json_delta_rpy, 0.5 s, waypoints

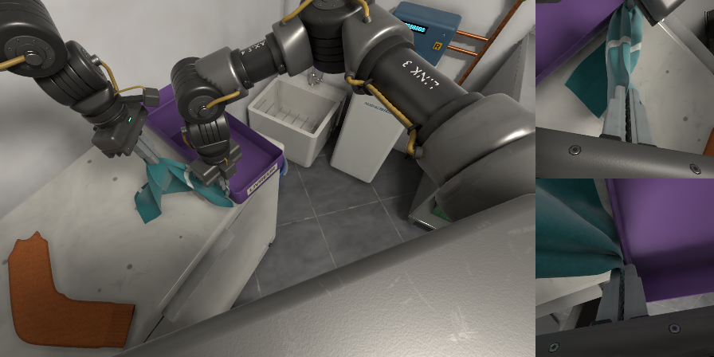R 482 -36 927, 0 0 -100, 49 -87 0, 2. L 522 92 1044, -9 -22 -97, -92 39 0, 2. Base. Camera 115 -24 1492, 51 -18 -84, -34 -94 0

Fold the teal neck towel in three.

{"right": {"position": {"x": -0.1, "y": -1.0, "z": -6.1}, "rotation": {"roll": 0.1, "pitch": 0.4, "yaw": 0.0}, "grip": 0.00}, "left": {"position": {"x": 1.9, "y": -0.7, "z": 5.8}, "rotation": {"roll": 0.0, "pitch": 0.1, "yaw": -0.1}, "grip": 0.00}, "base": {"forward": -0.1, "left": 0.0, "turn_left": 0.0}}
